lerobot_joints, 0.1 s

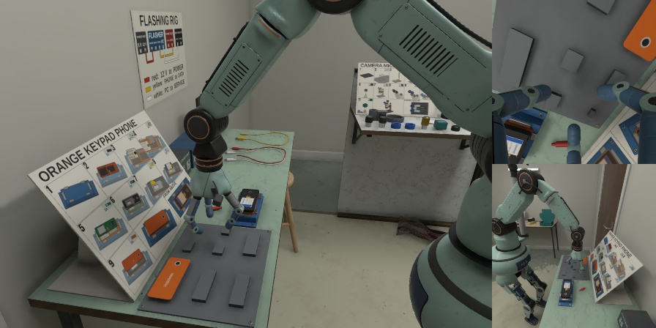R joints -2 37 97 -1 38 -6, 508 21 50, 0 -1 -100, 99 16 0, 62, tips 0 -39 141, 34 19 141, -34 19 141. Torso joints 273. Base. Camera 171 577 496, 37 -83 -41, -91 -40 -1
{"j1.pos": -2.4, "j2.pos": 37.2, "j3.pos": 97.0, "j4.pos": -1.1, "j5.pos": 37.6, "j6.pos": -6.2, "grip.pos": 43, "thumb_x.pos": 0.0, "thumb_y.pos": -38.9, "thumb_z.pos": 140.7, "index_x.pos": 33.6, "index_y.pos": 19.4, "index_z.pos": 140.6, "middle_x.pos": -33.6, "middle_y.pos": 19.4, "middle_z.pos": 140.9, "t1.pos": 272.9, "forward.pos": 0.0, "left.pos": 0.0, "turn_left.pos": 0.0}

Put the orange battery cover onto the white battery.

{"j1.pos": -6.0, "j2.pos": 38.6, "j3.pos": 94.7, "j4.pos": -1.1, "j5.pos": 38.7, "j6.pos": -25.1, "grip.pos": 44, "thumb_x.pos": 0.0, "thumb_y.pos": -39.0, "thumb_z.pos": 140.7, "index_x.pos": 33.9, "index_y.pos": 19.5, "index_z.pos": 140.6, "middle_x.pos": -33.9, "middle_y.pos": 19.5, "middle_z.pos": 141.0, "t1.pos": 272.9, "forward.pos": 0.0, "left.pos": 0.1, "turn_left.pos": 0.0}
